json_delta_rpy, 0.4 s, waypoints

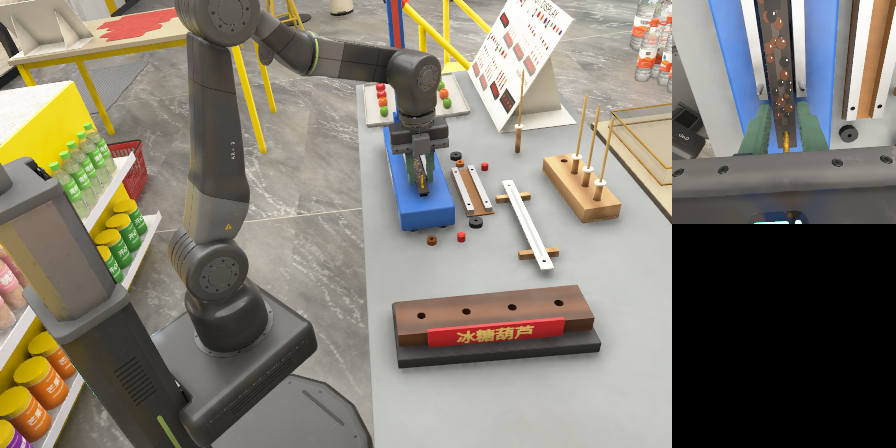R 496 -154 80, 0 0 -100, 72 -69 0, 27. Base. Camera -206 -726 664, 50 63 -60, 70 -70 -15

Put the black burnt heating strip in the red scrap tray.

{"arm": {"position": {"x": -0.3, "y": 0.2, "z": 1.6}, "rotation": {"roll": -0.2, "pitch": -0.2, "yaw": 0.1}, "grip": 0.00}, "base": {"forward": 0.2, "left": 0.4, "turn_left": 0.0}}
